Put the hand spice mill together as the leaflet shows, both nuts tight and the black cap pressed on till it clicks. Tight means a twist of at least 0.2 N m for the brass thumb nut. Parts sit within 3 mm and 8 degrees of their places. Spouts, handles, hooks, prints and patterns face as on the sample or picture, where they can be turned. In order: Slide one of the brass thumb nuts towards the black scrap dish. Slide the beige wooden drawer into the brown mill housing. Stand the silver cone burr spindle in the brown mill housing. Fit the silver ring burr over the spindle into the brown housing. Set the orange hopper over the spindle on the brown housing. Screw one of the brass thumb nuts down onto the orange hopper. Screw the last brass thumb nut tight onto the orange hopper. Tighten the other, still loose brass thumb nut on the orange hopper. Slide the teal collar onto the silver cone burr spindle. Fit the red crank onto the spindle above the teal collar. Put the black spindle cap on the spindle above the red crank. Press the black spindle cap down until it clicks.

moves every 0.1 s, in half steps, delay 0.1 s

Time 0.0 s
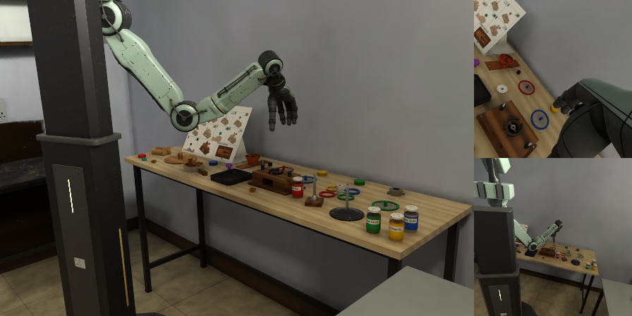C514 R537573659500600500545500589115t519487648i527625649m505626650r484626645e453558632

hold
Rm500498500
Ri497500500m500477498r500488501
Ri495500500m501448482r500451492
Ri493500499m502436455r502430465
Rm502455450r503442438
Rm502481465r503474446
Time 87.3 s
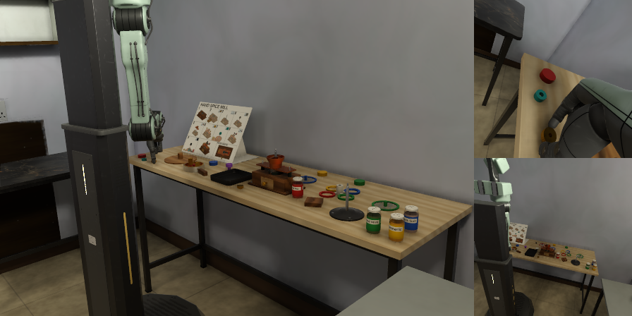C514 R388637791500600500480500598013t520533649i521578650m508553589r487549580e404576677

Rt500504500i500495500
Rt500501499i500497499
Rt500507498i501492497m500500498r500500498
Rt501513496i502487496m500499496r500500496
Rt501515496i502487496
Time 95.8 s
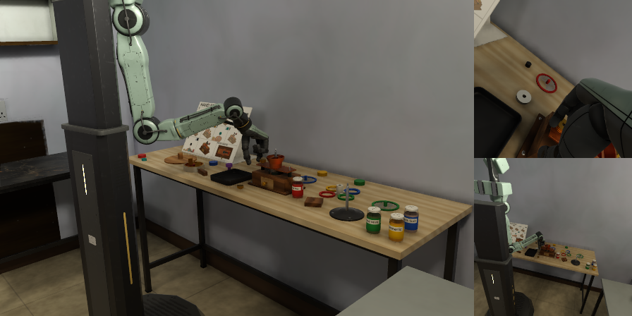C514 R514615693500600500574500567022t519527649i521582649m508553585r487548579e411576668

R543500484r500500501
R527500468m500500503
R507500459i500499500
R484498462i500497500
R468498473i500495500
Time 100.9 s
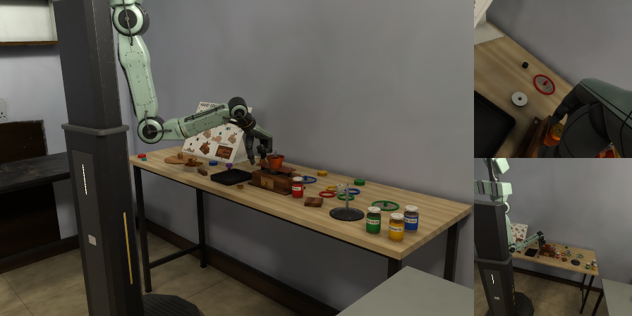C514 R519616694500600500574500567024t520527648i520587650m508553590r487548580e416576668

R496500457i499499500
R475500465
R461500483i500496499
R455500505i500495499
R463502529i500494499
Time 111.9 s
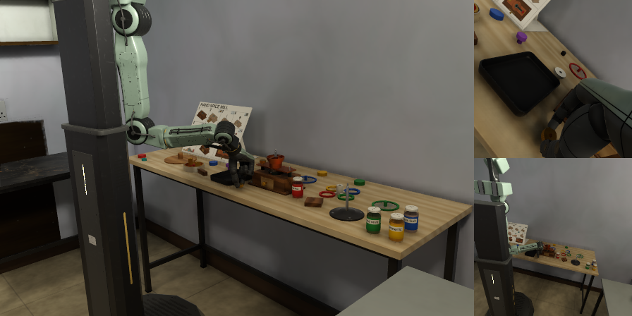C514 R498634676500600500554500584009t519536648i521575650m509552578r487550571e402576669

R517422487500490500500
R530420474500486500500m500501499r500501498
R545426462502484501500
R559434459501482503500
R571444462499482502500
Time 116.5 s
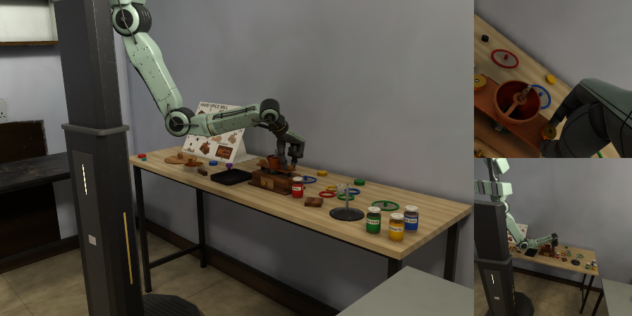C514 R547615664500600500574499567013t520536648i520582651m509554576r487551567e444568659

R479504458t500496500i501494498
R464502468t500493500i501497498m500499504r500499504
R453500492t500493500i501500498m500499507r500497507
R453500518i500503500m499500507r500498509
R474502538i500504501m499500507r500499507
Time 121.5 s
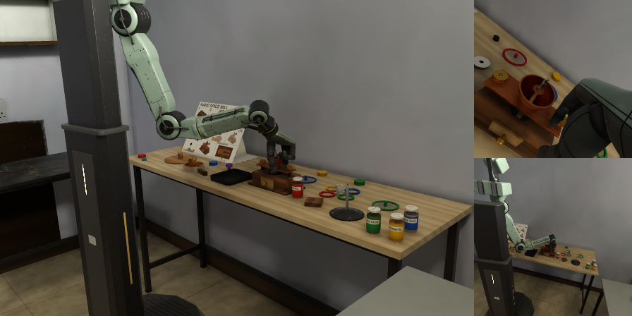C514 R537616663500600500575500566021t520527649i520582650m508552590r487549579e436571660

R539500510i499504500
R540498492
R533498474i498506501
R516500460
R496500457i499499500
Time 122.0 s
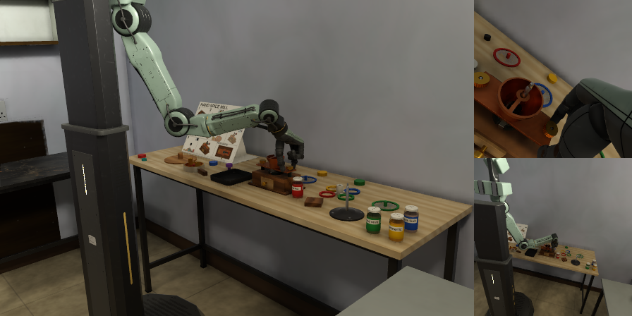C514 R546616663500600500574500567025t520527649i519589650m508552590r487549579e443568659

R475498465i500497499
R460500482i500496499
R454500506i500495499
R462502530i500494500
R482502548i500498500
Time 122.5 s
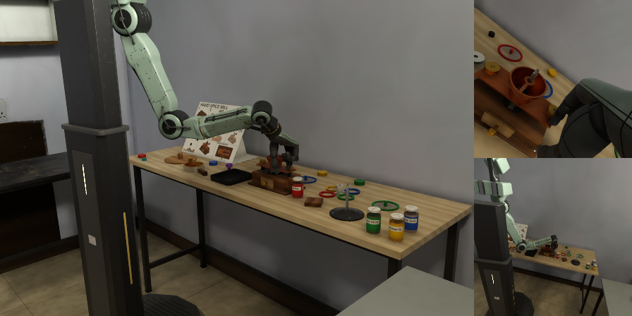C514 R538615657501600500575499566023t520527649i520584649m508552590r487549579e438570658

R507502545
R529500532i499502500
R539500513i499503500
R542500493i499506501
R533498474i498506501
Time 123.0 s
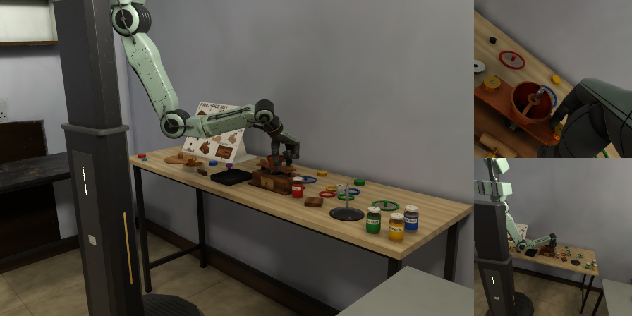C514 R543616666500600500574500567022t520527649i520584650m508552590r487549579e440570660

R517500459
R496500457i499499500
R475498465i500497500
R461500483i500495499
R454502506i500494499
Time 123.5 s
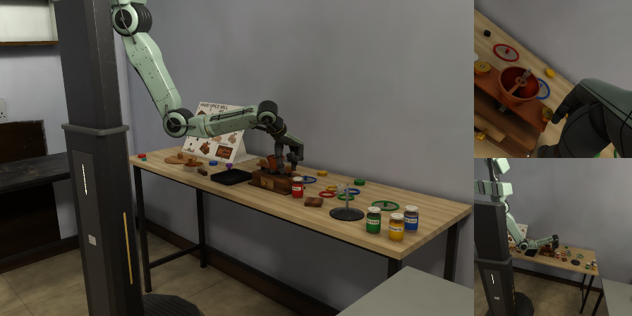C514 R543615657500600500575499566026t520527649i519590651m508552590r487549579e443568657

R460502529i500494499
R482502548
R509502546
R529500532i499502500
R540500511i499504501
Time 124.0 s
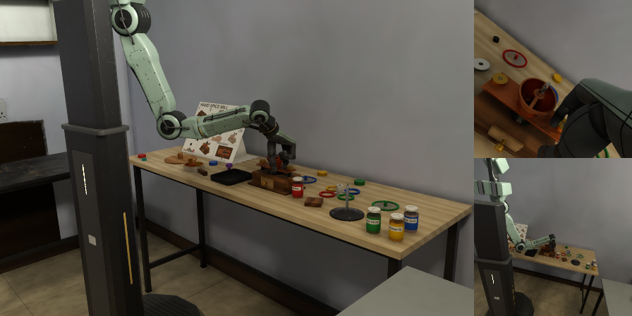C514 R539616665500600500575500567021t520527649i520581649m508552590r487549579e436571660

R540498492i499506501
R534498472i498506501
R518500460
R497500456
R474498462i500498499
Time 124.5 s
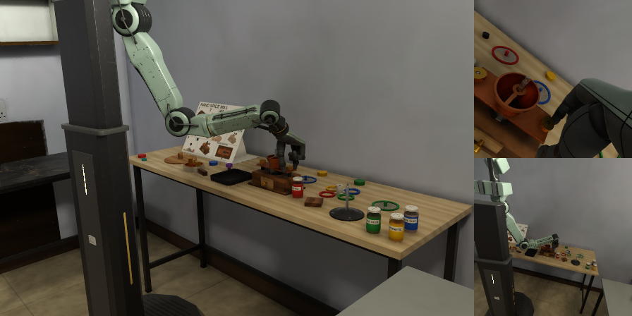C514 R546616660500600500574500567025t520527649i519589651m508552590r487549579e444568658

R460498482i500496499
R452500508
R463502529i500497500
R485502547
R510502544
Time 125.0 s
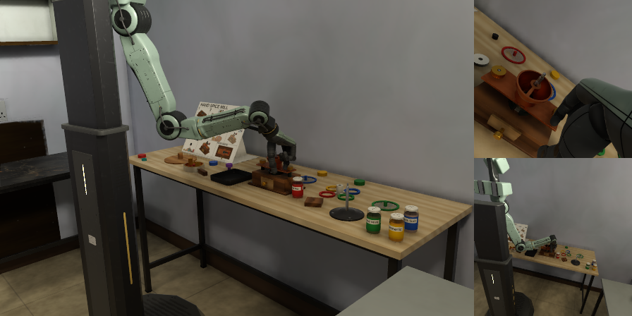C514 R537615660500600500575500566022t520527649i520584650m508552590r487549579e436571659

R529500532i499502500
R542500512i499503500
R542498493i499504501
R532498482i499504501
R516500486i499501500
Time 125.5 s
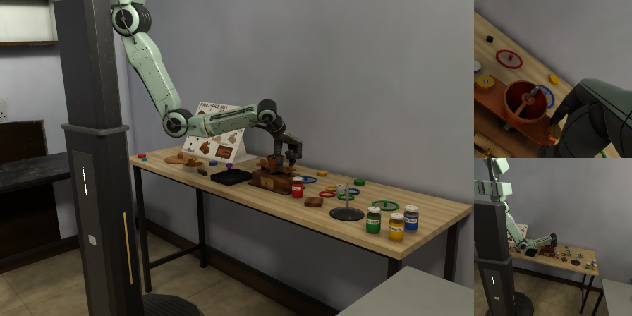C514 R545615665500600500574500567024t520527649i520587650m508552590r487549579e442569660

hold
Ri500499500
Ri500498500
hold
R500500496i500497499
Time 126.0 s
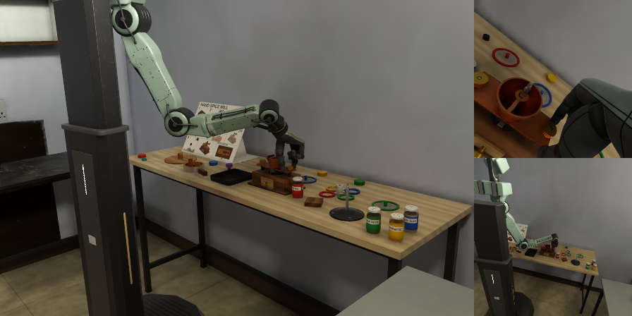C514 R546615664500600500575500567024t520527649i519587650m508552590r487549579e444568659

R501500479
R499500464
R484500462
R467500470i501495500
R455500493
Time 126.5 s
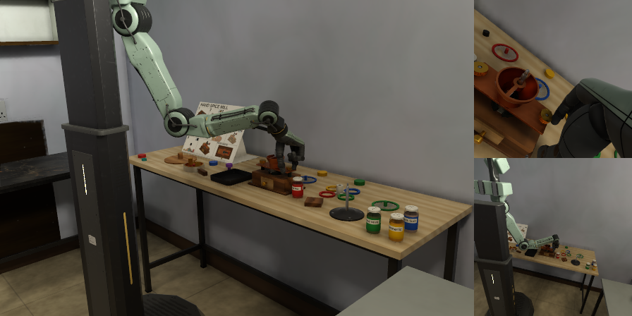C514 R544616657500600500575500566024t520527649i519588650m508552590r487549579e443568657

R453500518i501496500
R470502540i500498500
R495500549i500501500
R522500540i499502500
R537500523
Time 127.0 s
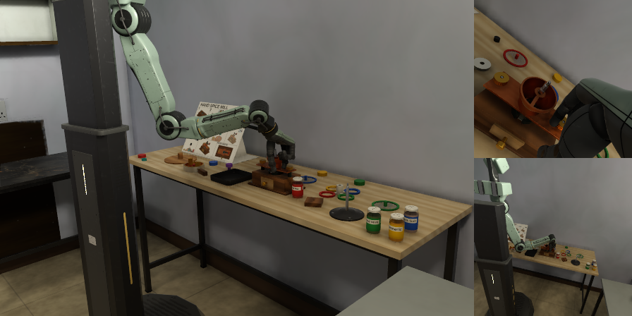C514 R538616665500600500575500567022t520527649i520584650m508552590r487549579e435571660

R541500502
R539498482i499502500
R527498465i499502500
R507500455
R482500458
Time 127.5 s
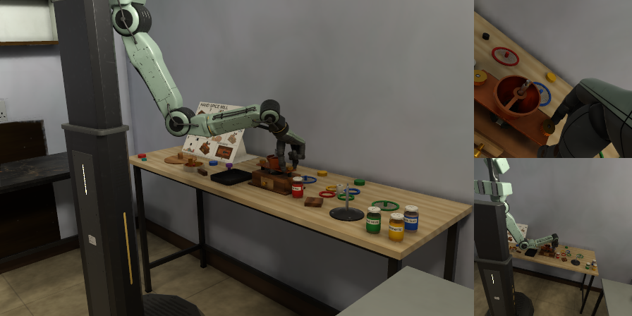C514 R547616662500600500574500567024t520527649i519588650m508552590r487549579e444568659

R465498469i500497500
R455500493
R453502518i500496500
R473502540
R498502548
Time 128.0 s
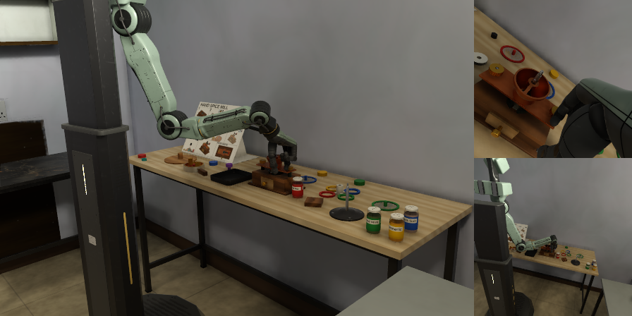C514 R537616659500600500575499566023t520527649i520585650m508552590r487549579e437570658

R522500540i500502500
R537500523
R541498502i499505500
R537498486
R524498484i498503500
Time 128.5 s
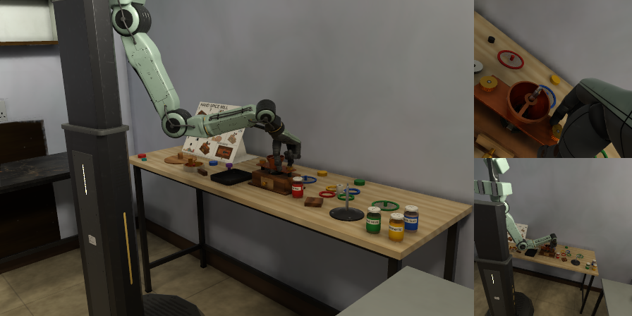C514 R544615666500600500574500567024t520527649i520586650m508552590r487549579e441569660

hold
R499500497
Ri500499500
Ri500498500
R503498502i500497500
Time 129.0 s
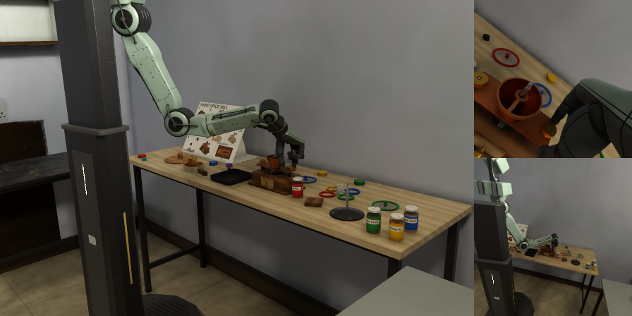C514 R546615664500600500575500567024t520527649i519588650m508552590r487549579e444568659

R508494503
R506484501
R501476503
R502478508
R503484514
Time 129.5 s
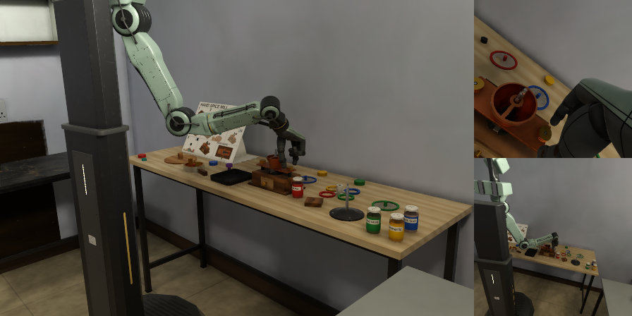C514 R547612665500600500575500567023t520527649i519585650m508552590r487549579e445568659

hold
hold
hold
Rt500498500i500502500m500500501
Rt499490501i501511502m499500512
Rt499477502i505526502m498517540
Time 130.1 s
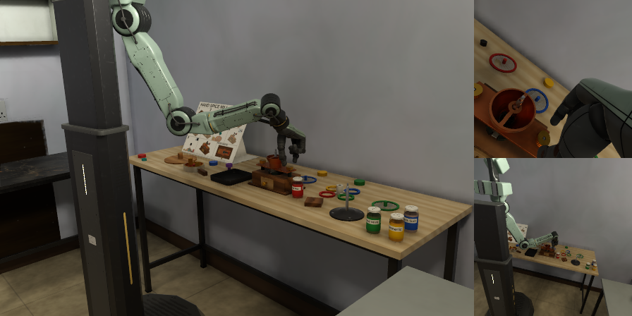C514 R547610666500600500575500567025t520526649i520587650m508552591r487549579e445567660

Rt500471500i509533499m497543554
Rt501474498i507522498m500566543
Rt501482497i506514497m502548519
Rm503528502
Rm502514499
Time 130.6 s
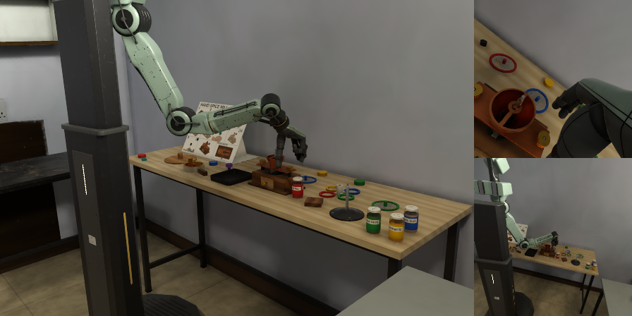C514 R547610666500600500575500567110t520490648i529624650m507615650r487549579e445567660

hold
Rt500499500
hold
R500500500500498500500t500507501i500497501m500495500
R500500500500492500500t500511501i500493501m500491500
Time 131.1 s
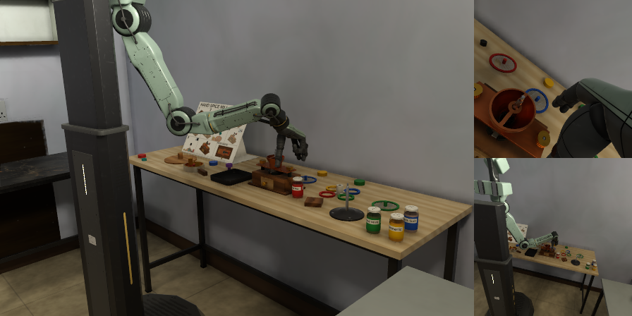C514 R547610666500600500574500567115t520487648i530625649m509626649r487549579e445567660

R500500500500488500500t500512501i500490500m500489500
R500502500500486500500i501490499m500489500
R499504502500486500500t500506500i501491499m500490500
R500504500500486500500i500491500m500489500
R500502500500486500500t499502498i500490500m500489500
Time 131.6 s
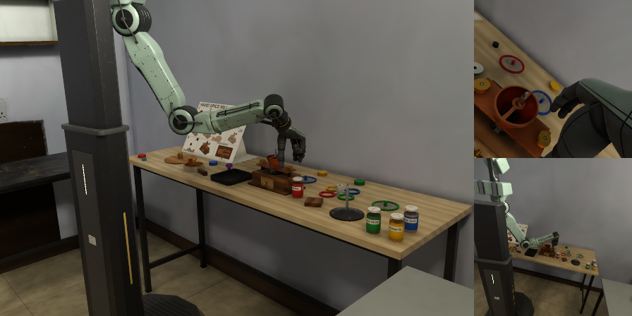C514 R547611667500600500566500575088t520503650i531610649m508609649r487549579e448566659

R500502500500488500500t499505499i500489500m500489500
R500504500500488500500t500508500i500489500m500490500
R500506500500486500500t500510500i500489500m500490500
R500506500500486500500t500511500i500489500m500489500
R500506500500488500500t500511500i500489500m500489500
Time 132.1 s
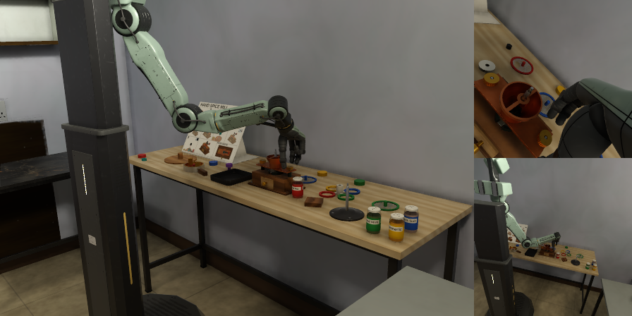C514 R548612666500600500556500583061t519512649i531592650m508592650r487549579e451564657

R500506500500488500500t500511500i500496500m500496500
R500506500500486500500t500511500i500496500m500497500
R500506500500486500500t500499500i500499500
R500506500500486500500t500503499i500495499m500495499r500500499
R500506500500488500500t500501500i500499500m500499500r500500501
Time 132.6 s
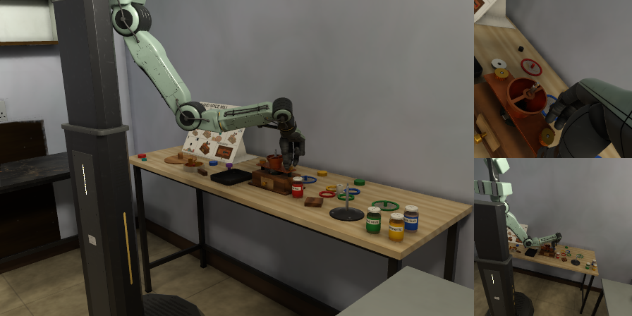C514 R548614666500600500544500590041t519524649i531584650m508583650r487549579e455562656

R500506500t500505500
R500506500500496500500t500504501r500500501
R500504500t500503500i500499500m500499500r500500499
R500502500t501508498i499495499m500496499r500500496
Rt500501500i500500501m500501500r500499500
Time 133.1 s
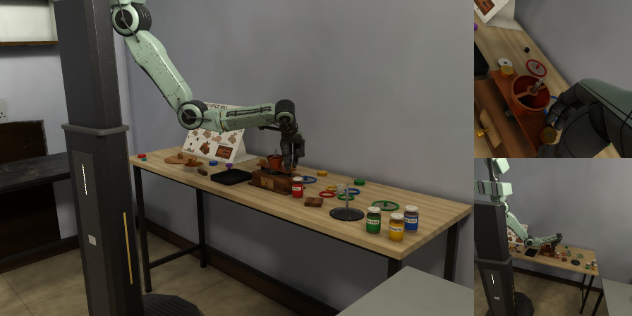C514 R548616666500600500539500592034t520529649i531582650m508582649r487549579e457561656

Ri500502501r500500501
Rr500500502
hold
Rt500503500i500495500m500497501
Rt500506500i500494500m500496501
Ri500493500m500495500
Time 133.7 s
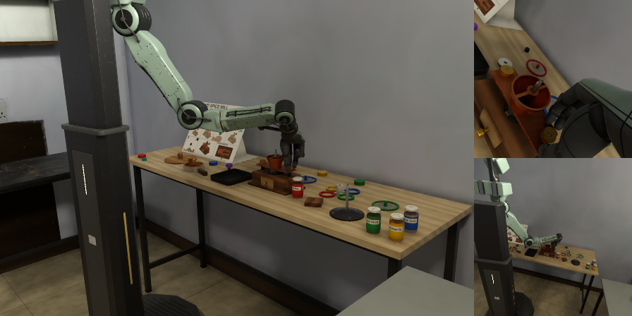C514 R548616666500600500540500592033t520530649i531582650m508582650r487548580e457561656

Rt500505500i500493500m500494500
Rt500499500i500493500m500494500
Ri500493500m500494500
Ri500499499m500494499
Rm500497500
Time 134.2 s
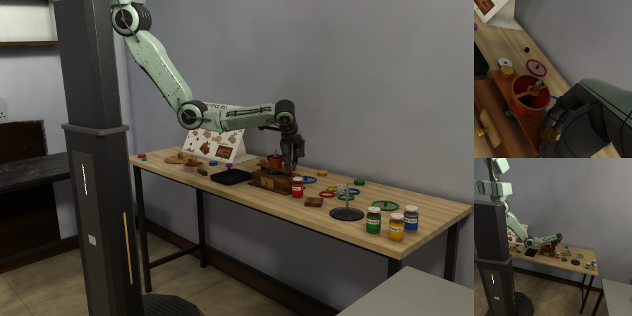C514 R548616667500600500540500592021t520533649i531573651m508574650r487548580e457561656

Rt501514497i499491497m499495498r500500499
Rt502523493i498486496m499492495r500500496
R498500499500514500500t501521494m499492496
R500500500500536500500t502522493i497486495m500491496r500500496
R500500500500548500500t502523493i497485495r500500497
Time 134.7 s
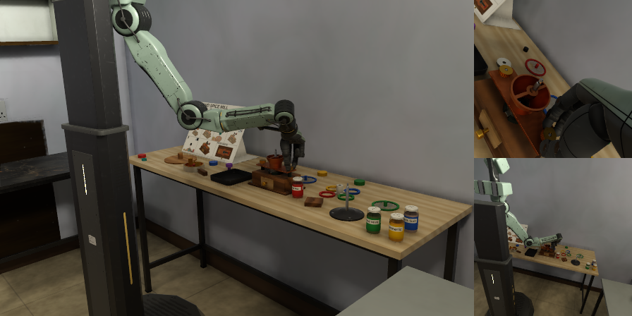C514 R548616666500600500544500590016t519536648i532571650m508571649r487548576e455562656

R500500500500552500500t504526491i497485494m500489495r500500497
R500500500500542500500t505521493i497487496m499491496r500501497
R500500500500520500500r500501497
Rt507521494r500501497
Rt507523493i497487495m500490496r500501497
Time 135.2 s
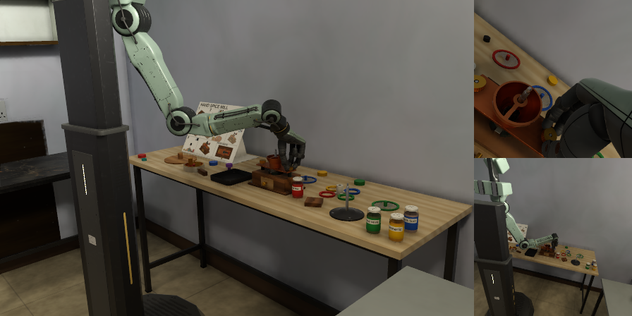C514 R548616667500600501574500568015t517536648i532569650m508571649r487549571e445567659

R500500500498500499500t507526491i496485494m500489495
Rt508529489i496484493m499487494r500501498
Rt508531489i496483493r500502499
R500500500500508500500
R500500500500524500500
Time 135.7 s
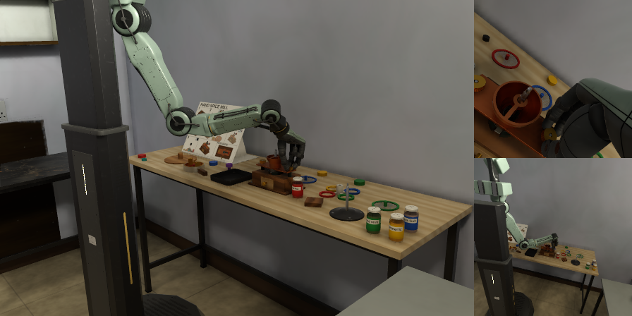C514 R548616667500600500574500568015t517536648i532569650m507570649r487551568e445568660

R500500500500534500500
R500500500500536500500t508528490i496485494m500489495
R500500500500536500500t508522493i497488495m500492496r500500499
R500500500500536500500t508523493i496487495m500491496
R500500500500536500500t509526491i496485494m500489495
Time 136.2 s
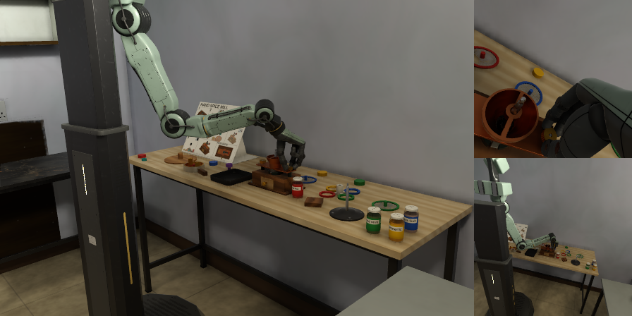C514 R548616667500600501590500544015t517536648i532569650m507571649r487552567e439570662

R500500500498536499500t509529489i496484493m500488494
R500500500498536499500t509531489i497483494m500487494
R500500500500536500500m499487494
R500500500500536500500
R500500500499538502500
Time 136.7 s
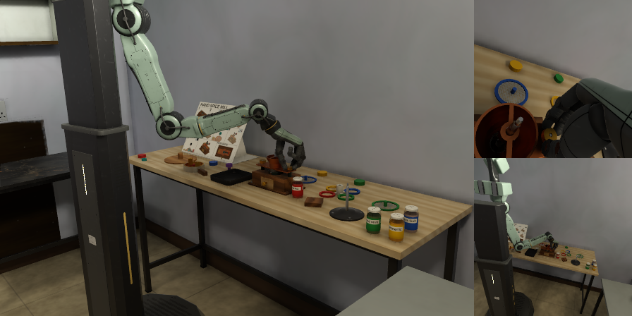C514 R548616667500600501599499511014t517537648i532569650m508571649r487552567e433572666

R500500500499530502500t512531488i495484493
hold
hold
R499500497500502500500
hold
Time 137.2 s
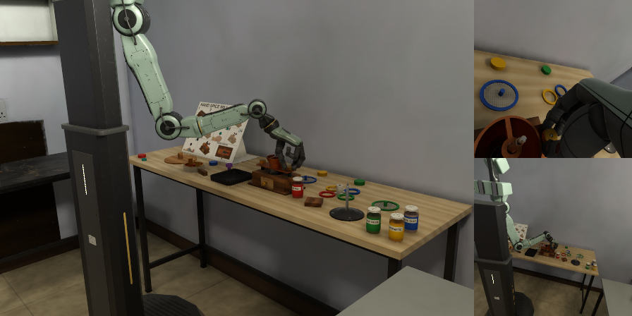C514 R548616667500600500600500491015t516537648i531569650m507571650r487552567e432572667

hold
Rt507516496i498491497m500493497
R498498499t499500500i500499500m500499500
Rt500499500i500501500m500501500
hold
Rt501500499i499501499m500500499
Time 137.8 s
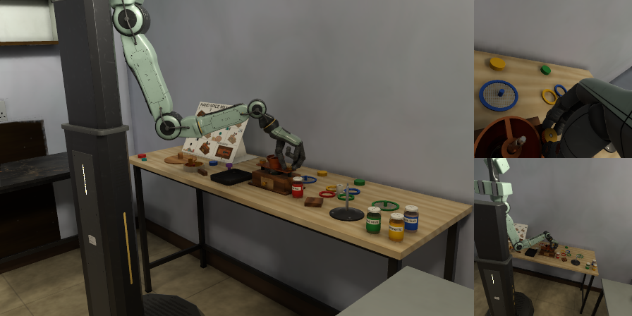C514 R548616667500600500600500491019t515535648i531571651m508573650r487552567e432573667

Rt501499500m500501500
Rt501495500i499504500m500504500r500500501
Rt503493500i500512499m500509499r500498506
Rt503495501i500513499m500508500
Rt503499500i500508499m500504500r500499506
Ri500501500r500499506
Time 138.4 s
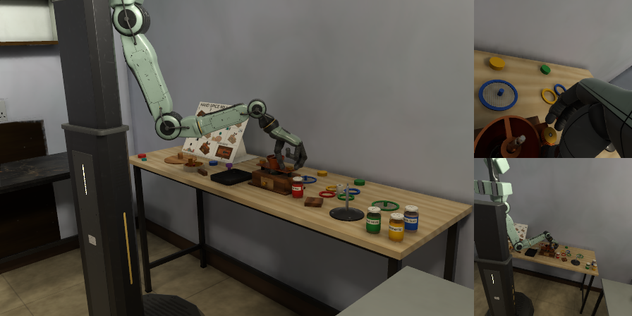C514 R547616666500600500600500490036t518528648i530584649m508582650r487550572e432573667

Rt501502500i500498501r500499506
Rm501500500r500499505
hold
R500498500i500499500
hold
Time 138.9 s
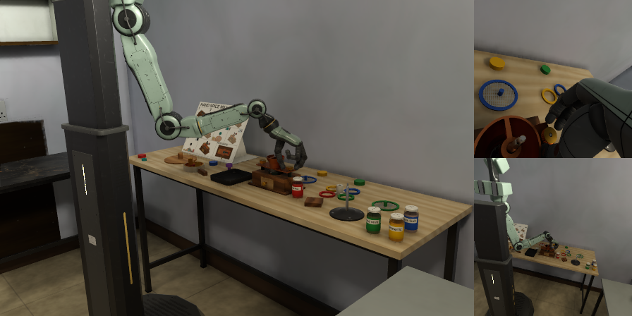C514 R547616666500600500600500490033t519530648i530583650m508582650r487549580e432573667

R500486500500498500500
R500466500500494500500
R499454502500484500500
R494452506500472500500
R490454512500466500500
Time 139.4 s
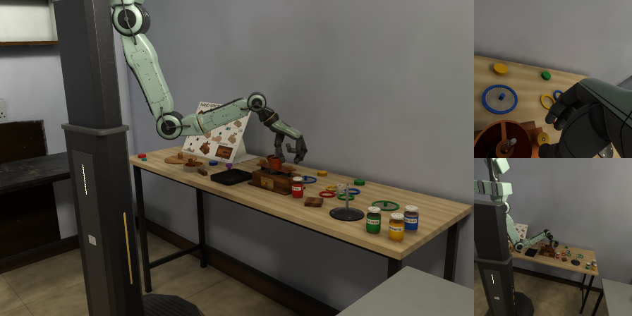C514 R547608667500600500600500500033t519530648i530582650m509582650r487549580e433572667

R488460516500464500500
R483468520500464500500
R479476522501464503500
R478482524501464503500
R480488525500464500500
